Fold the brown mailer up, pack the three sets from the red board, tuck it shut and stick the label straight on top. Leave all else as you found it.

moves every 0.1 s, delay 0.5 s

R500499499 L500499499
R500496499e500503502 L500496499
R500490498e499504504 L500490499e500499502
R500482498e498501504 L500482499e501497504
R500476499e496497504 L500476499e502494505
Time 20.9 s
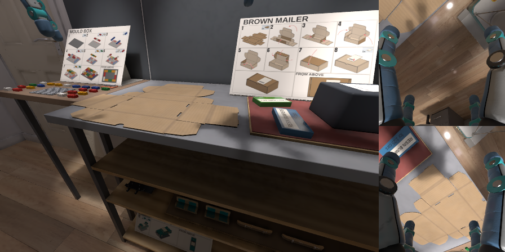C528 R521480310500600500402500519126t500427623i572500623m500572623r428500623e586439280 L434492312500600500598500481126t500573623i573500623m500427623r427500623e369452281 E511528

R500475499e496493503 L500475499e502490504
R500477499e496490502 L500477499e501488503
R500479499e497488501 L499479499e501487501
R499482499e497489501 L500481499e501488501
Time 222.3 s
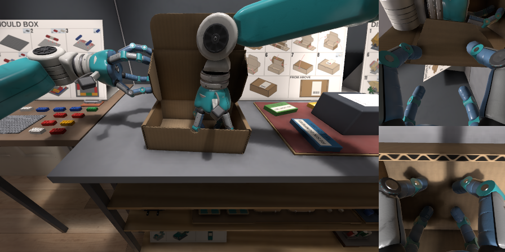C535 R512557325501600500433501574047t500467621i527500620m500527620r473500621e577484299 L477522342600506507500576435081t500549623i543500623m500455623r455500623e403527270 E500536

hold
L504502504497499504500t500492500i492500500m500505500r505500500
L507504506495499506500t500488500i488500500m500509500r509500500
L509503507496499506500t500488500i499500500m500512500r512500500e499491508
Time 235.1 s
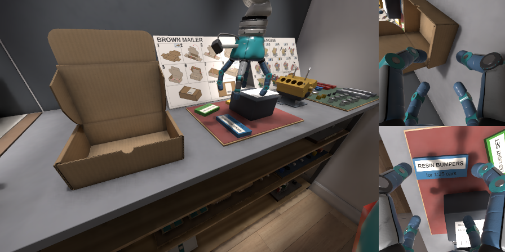C531 R535529348500600500545500589099t500443623i556500623m500556623r444500623e603457328 L417531285565557550517554417055t500534623i534500623m500466624r466500623e382516187 E465531

R488503495500493500500 L517506515496509509500t500494499i492500499m500509498r507500499
R491502497500494500500 L521507518496511511500t500497499i496500499m500504499r503500499
R497500499 L521508518496511511500t500501500i500500501m500499500r500500501
L521507518495511511500i502500501m500497501r498500501
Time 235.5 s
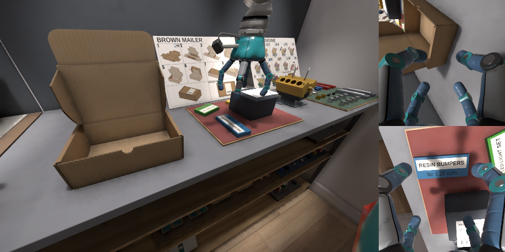C531 R535529348500600500545500589099t500443623i556500623m500556623r444500623e603457328 L417531285565557550517554417055t500534623i534500623m500466624r466500623e382516187 E465531

L521507518495511511500
L520507518496511512500i501500500
L519506516496510511500
L512503510498506507500
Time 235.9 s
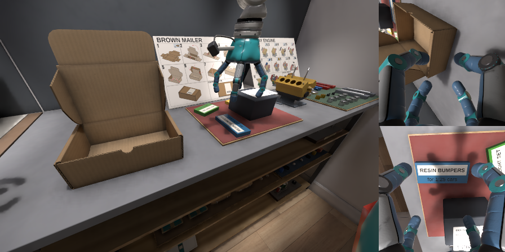C532 R532530347500600500539500592099t500443623i556500623m500556623r444500623e601458329 L423533290563566541502551414045t500530622i530500622m500471622r470500622e383513197 E465531

L505500503
hold
hold
R502516500 L502503499
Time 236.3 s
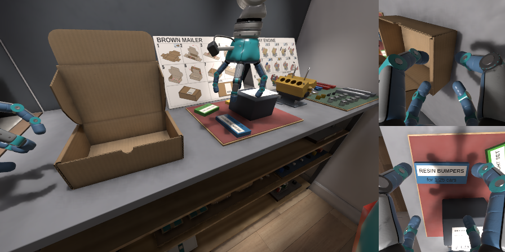C532 R532530347500600500538500592099t500443623i556500623m500556623r444500623e601458329 L432538298555580524477543413051t500532623i532500623m500468623r468500623e387508217 E465531

R502532500500501500500 L504508498
R502538499 L505511497
R501535500 L504510497
R501532499 L503507498
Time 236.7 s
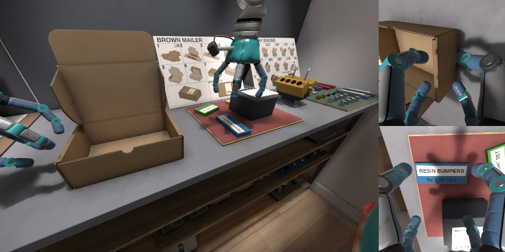C531 R532530347500600500538500592099t500443623i556500623m500556623r444500623e601458330 L435539300553582522472541413051t500532623i532500623m500468623r468500623e388507219 E465531

R501528499 L502505499
R501522500 L500505500
R500515500 L500506499
R500508500 Li499500500
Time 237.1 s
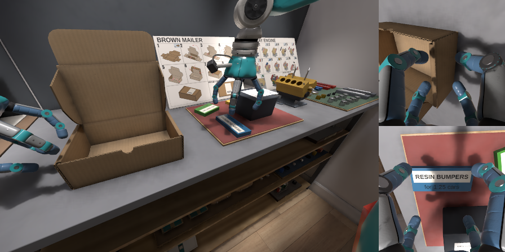C532 R533543347500600500539500592099t500443623i556500623m500556623r444500623e599465331 L436543299553582522472541413051t500532623i532500623m500468623r468500623e389510218 E465531

hold
hold
Li498500501
Rt500505500i497500500m500497500r504500500
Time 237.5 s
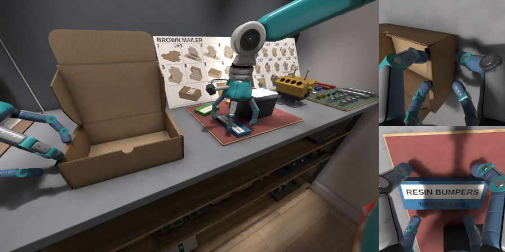C531 R533554347500600500539500592099t500443623i556500623m500556623r444500623e597469333 L436544299553582522472541413051t500532623i533500623m500468623r468500623e389510218 E465531

Rt500506500i496500500m500496500r505500500
Ri496500500m500496500r505500500 Li497500501
Ri496500500m500496500r505500500
Rt500501500i496500500m500496500r505500500
Rt500501500i496500500m500496500r505500500
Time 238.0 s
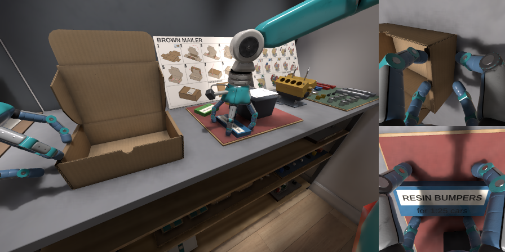C531 R533556347500600500539500592098t500444623i556500623m500556623r444500623e597471333 L436544299554581522473542413051t500532623i533500623m500468623r468500623e389511218 E465531

Rt500502500i496500500m500496500r505500500
Rt500503500i495500500m500495500r505500500 Li496500501
Rt500503500i495500500m500495500r505500500 Lm500500501
Rt500503500i495500500m500495500r505500500
